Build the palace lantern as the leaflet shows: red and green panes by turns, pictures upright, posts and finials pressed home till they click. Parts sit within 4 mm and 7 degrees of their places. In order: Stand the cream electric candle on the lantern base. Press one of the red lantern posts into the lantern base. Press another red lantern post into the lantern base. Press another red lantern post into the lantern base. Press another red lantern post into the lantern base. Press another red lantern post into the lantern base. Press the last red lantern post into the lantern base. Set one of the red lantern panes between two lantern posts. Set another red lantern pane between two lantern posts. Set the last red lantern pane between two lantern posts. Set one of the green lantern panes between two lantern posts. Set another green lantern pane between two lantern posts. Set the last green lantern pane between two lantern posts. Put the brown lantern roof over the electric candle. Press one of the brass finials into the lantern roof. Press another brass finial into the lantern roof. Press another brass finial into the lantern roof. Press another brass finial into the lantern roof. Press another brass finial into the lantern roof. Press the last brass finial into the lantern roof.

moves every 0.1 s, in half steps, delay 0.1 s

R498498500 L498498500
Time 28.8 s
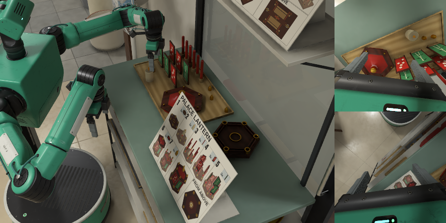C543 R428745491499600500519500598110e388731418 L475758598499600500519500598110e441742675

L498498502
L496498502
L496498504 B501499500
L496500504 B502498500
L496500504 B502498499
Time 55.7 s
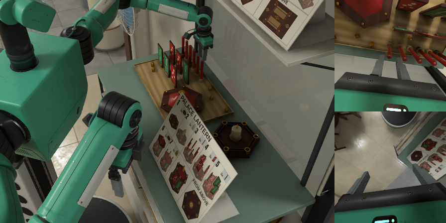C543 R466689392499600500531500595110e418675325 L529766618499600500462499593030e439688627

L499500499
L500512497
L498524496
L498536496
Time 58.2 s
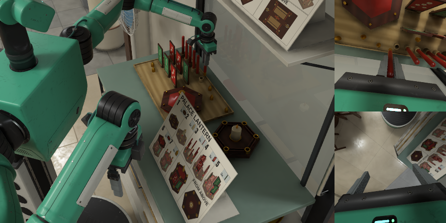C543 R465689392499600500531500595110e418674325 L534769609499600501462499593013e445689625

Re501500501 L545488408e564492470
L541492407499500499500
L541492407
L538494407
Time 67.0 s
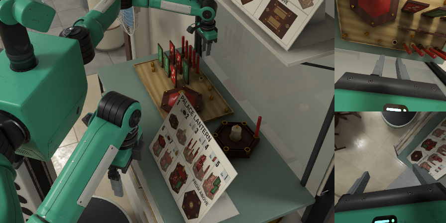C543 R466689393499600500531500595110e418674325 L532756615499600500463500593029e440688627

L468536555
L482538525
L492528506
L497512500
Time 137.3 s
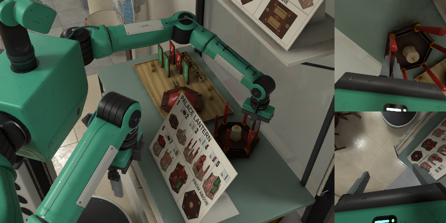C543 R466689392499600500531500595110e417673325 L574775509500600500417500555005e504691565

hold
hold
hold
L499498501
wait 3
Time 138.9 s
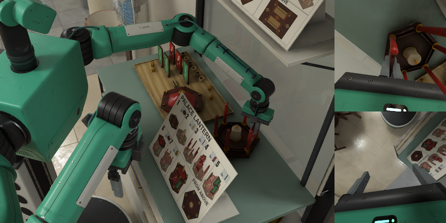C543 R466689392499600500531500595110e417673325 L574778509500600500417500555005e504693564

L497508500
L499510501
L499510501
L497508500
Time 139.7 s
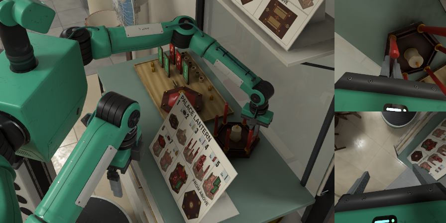C543 R465689392499600500531500595110e417673325 L574781509500600500416500555005e504695563

hold
hold
hold
hold
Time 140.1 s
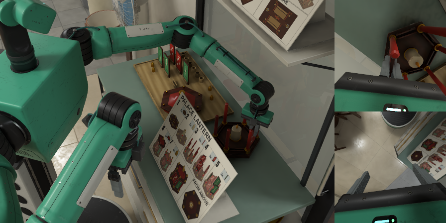C543 R466689392499600500531500595110e417673325 L574781509500600500417500555005e504695563

L499500501500500500510
L497498500500502500506
L497498500
L497496500500500500500
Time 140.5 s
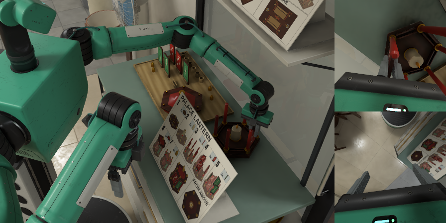C543 R466689392499600500531500595110e417673325 L574781509500600500417500556011e504695564

hold
hold
L499498501500500500505
L499482501
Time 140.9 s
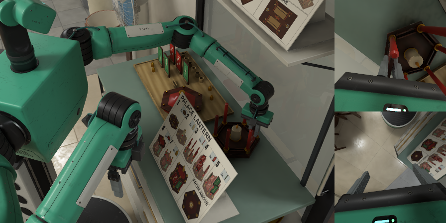C543 R466689392499600500531500595110e417673325 L574781509500600500417500556011e504695564

L497458500500500500510
L497432500
L496414502
Re503504500 L486414517e492458523
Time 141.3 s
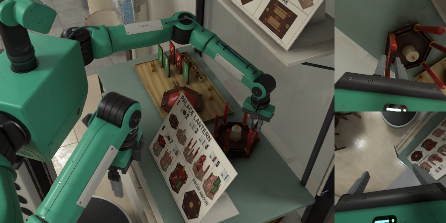C543 R466689392499600500531500595110e417673325 L574771509500600500417500556022e504691565

L473430538e480460545
L460452561500500500500
L449470581
L444486592
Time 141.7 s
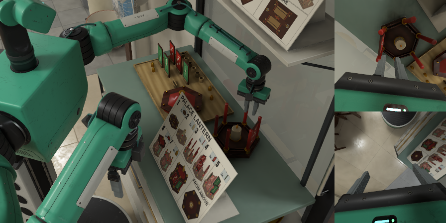C543 R466689392499600500531500595110e417673325 L568758519500600500417500556022e499683576

L442494597500498500500
L444500592500490500500e443498575
L444502592501480501500
L445502591500476503500
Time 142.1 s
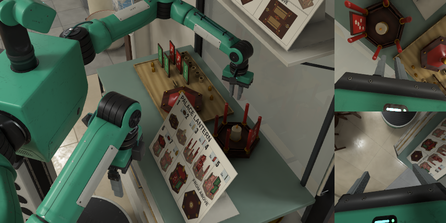C543 R466689393499600500531500595110e417674325 L556757540501600500414501551022e486682596

L444504595499472501503
L445504594500472500500
L445504594500472500500
L446504592500472500500
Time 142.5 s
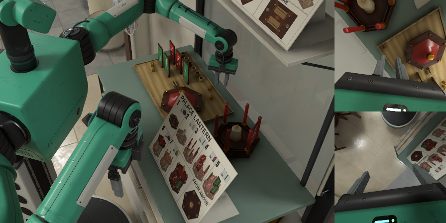C543 R466689393499600500531500595110e417674325 L544758561500600500405500532025e470685611

L448504594501472501500
L448502594501474501500
L447502595500474500500
L446502592500472500500
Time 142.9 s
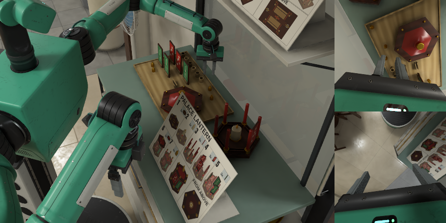C543 R466689392499600500531500595110e417674325 L533759582500600500401500512025e452688622

L445500594501472501500
L446500592501474501500
L448500594500472500500e427516517
L448498594500472500500e430522514
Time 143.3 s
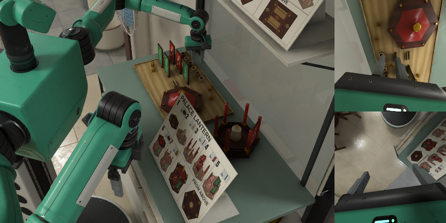C543 R466689393499600500531500595110e417674325 L521760603500600500400500490025e435690629

L448500594500472500500
L448502594501472501500
L446504592501474501500
L449512587500480500500
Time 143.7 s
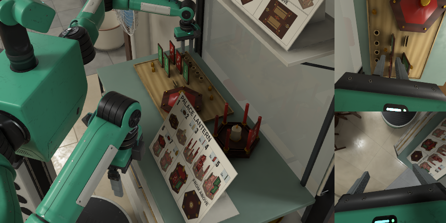C543 R466689393499600500531500595110e417674325 L510760624500600500405500469025e419694631

L454522575501490499500
L471530549501496499500
L487534520e503506500
L496524502e506504500
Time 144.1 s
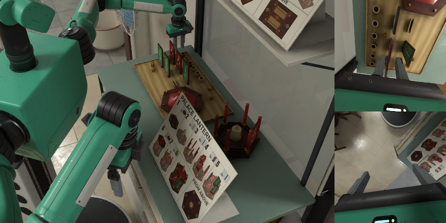C543 R465689393499600500531500595110e417674325 L502766638500600499407500462025e410695631

L499508499e506502500
Le503502500
hold
hold
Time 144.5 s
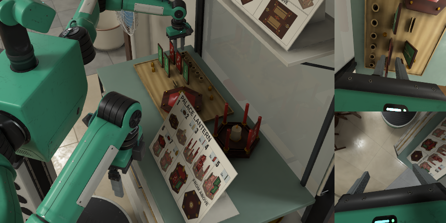C543 R466689392499600500531500595110e417674325 L502769638500600500407500462025e410695631

L500510497
L500528494
L498544496500498500500
L500554497
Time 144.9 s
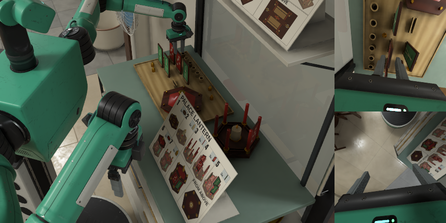C543 R466689392499600500531500595110e417674325 L502773637500600500407500462025e411695631

L499552499500500500500
L496540499
L497522497
hold
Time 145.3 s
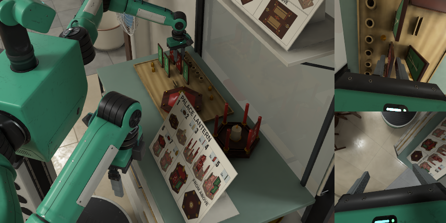C543 R466689393499600500531500595110e417674325 L502784637500600500408500462025e415694631

hold
L497496500500500500475
hold
hold
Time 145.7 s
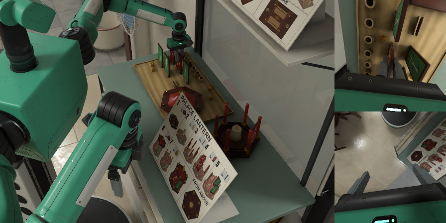C543 R466689392499600500531500595110e417674325 L502784637500600500408500462005e416694631

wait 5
L497498497
hold
L497498497
hold
hold
L499476499e494508500
L500450500500502500500
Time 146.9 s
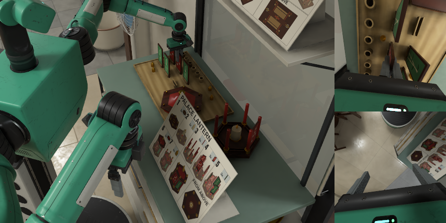C543 R466689392499600500531500595110e417674325 L502784637500600500408500462005e416694631

L514426502500512500500
L533414503500524500500
L549412497500532500500
L556418487501534501500
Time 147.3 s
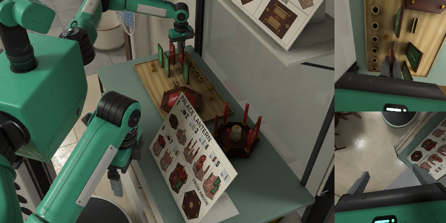C543 R465689393499600500531500595110e417674325 L506770638500600499404500471005e415694631

L559426475503536500500
L557432463501538499500
L551440452500536500500
L546446445500536500500
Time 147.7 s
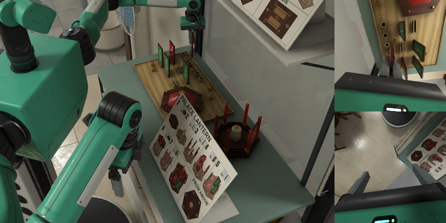C543 R466689393499600500531500595110e417674325 L520754633500600500400500498005e426692630

L543450439500536500500
L539456435500536500500
L537462431500536500500
L533464430500536500500
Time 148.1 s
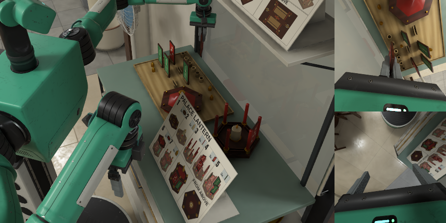C543 R466689392499600500531500595110e417674325 L530743620500600500403500526005e437690628

L530468427500536500500
L529470425500536500500
L529474423500536500500e547482481
L526476420499536499500e546480477
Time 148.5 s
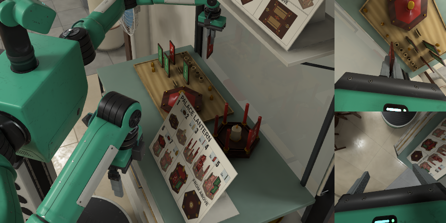C543 R466689392499600500531500595110e417674325 L538737604499600500414499551005e447688625

L524478419499538499500e547482476
L523480420500536500500e550486473
L523482417500536500500e553482470
L523484417500536500500
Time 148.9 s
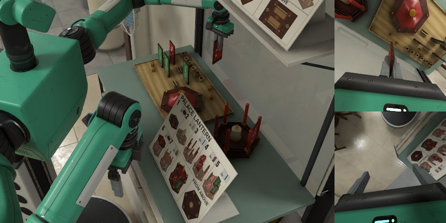C543 R466689392499600500531500595110e417673325 L544733587500600500432500573005e457684620

L521486416501536499500
L521488416500536497500
L523492414499538499500
L523496414500536500500
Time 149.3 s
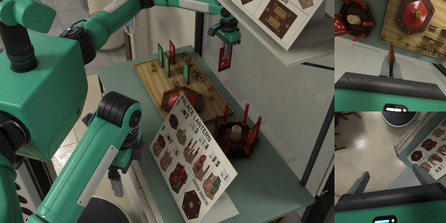C543 R466689392499600500531500595110e417674325 L549730569500600500454500589005e467681613

L523502414500536500500
L523510417500536500500e551486452
L523524423500536500500
L523536428499536499500
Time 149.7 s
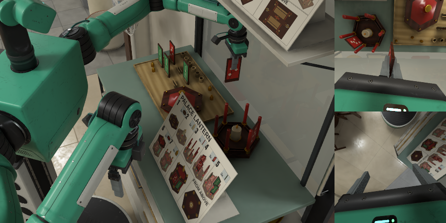C543 R466689392499600500531500595110e417674325 L555732550499600500481500598005e478678604

L517564447499530499500
L510588469500524500500
L505602486500514500500
L500602497e512530487
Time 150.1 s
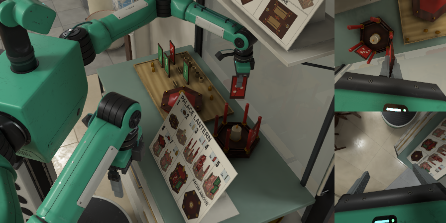C543 R466689392499600500531500595110e417674325 L560745538499600500505500600005e486682596

L497598500
L497586500
L497570500
L497552500
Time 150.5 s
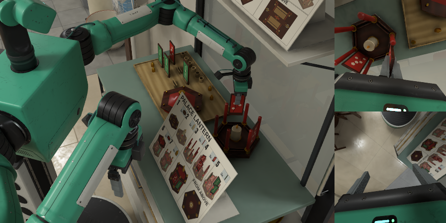C543 R466689392499600500531500595110e417674325 L560767538499600500506500600005e488689594

L497526500
hold
hold
hold
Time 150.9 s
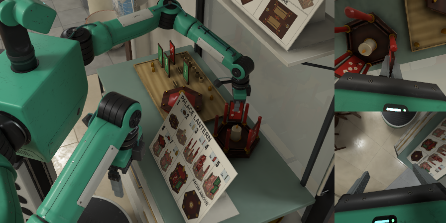C543 R466689392499600500531500595110e417674325 L560775538499600500506500600005e489692593

hold
L499500499
L499504499
L499506499
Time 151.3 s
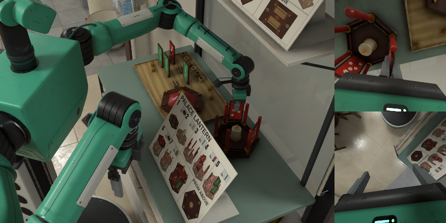C543 R466689392499600500531500595110e417674325 L560775538499600500506500600005e489692593

L499506499
L499506499
L499508499
L499510499
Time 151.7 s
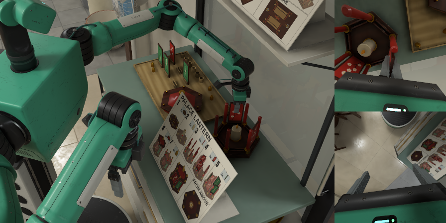C543 R466689392499600500531500595110e417674325 L560777538499600500506500600005e489693592

L497510500
L497508500
L497508500
L499508499e505498491
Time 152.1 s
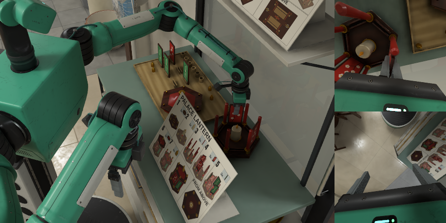C543 R466689392499600500531500595110e417674325 L560780538499600500506500600005e490694592

L499508499
L499508499
L497510500
L499498499
